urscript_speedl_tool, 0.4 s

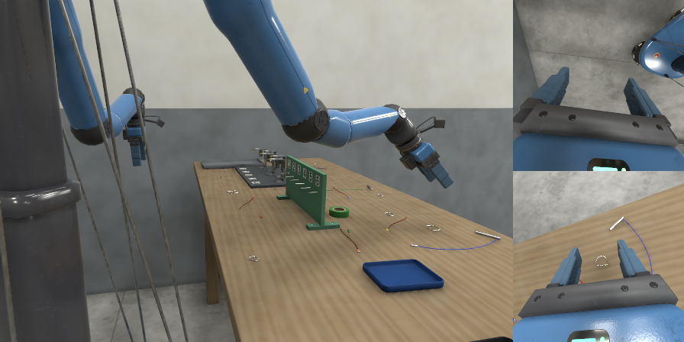R 502 214 931, 68 73 4, 6 0 -100, 62. L -432 226 1269, 3 100 3, 15 3 -99, 94. Base. Camera 363, 0 21 98, 100 -1 0

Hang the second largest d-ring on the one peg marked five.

speedl(in_tool([-0.061, 0.000, 0.068, 0.00, 0.00, 0.00]), a=5) # right
rq_move(87) # right
speedl(in_tool([-0.003, 0.003, 0.092, 0.00, 0.00, 0.00]), a=5) # left
rq_move(0) # left
set_base([0.000, 0.000, 0.000])
